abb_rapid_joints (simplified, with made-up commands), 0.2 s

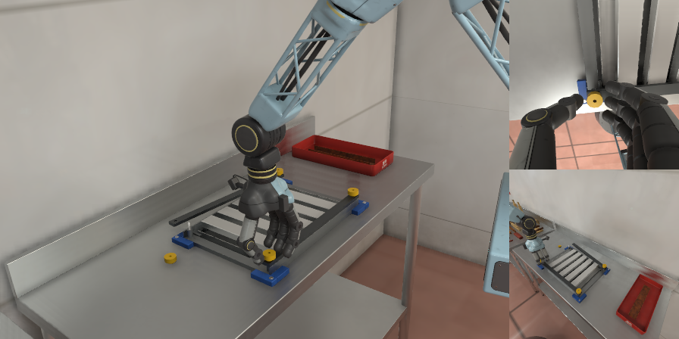R joints -49 37 -37 116 32 39 100, 605 183 69, -2 -4 -100, -32 -95 4, 37, tips 0 -31 176, 30 27 178, 0 29 178, -30 27 178. Torso joints 469. Camera 169 1003 665, 45 -80 -40, -88 -47 -5
MoveAbsJ [-48.6,37.2,-36.6,116.0,32.0,38.8,100.4], v10, fine, tool0;
g_MoveTo 37.0;
Set_thumb [0.0,-31.2,175.8];
Set_index [30.3,27.3,177.7];
Set_middle [0.0,29.2,178.3];
Set_ring [-30.3,27.0,177.6];
Set_torso [468.6];

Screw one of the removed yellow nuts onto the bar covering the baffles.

MoveAbsJ [-43.6,34.6,-29.8,116.8,25.4,35.6,79.1], v150, fine, tool0;
g_MoveTo 35.2;
Set_thumb [0.0,-29.9,175.9];
Set_index [30.3,27.2,177.6];
Set_middle [0.0,28.4,178.3];
Set_ring [-30.3,27.1,177.5];
